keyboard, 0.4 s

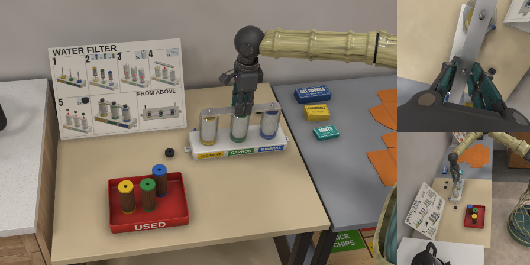R 154 963 1115, -1 100 -1, -17 0 99, 30. Camera 1132, 2 70 72, 100 -2 0

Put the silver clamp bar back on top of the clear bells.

> f1 z16
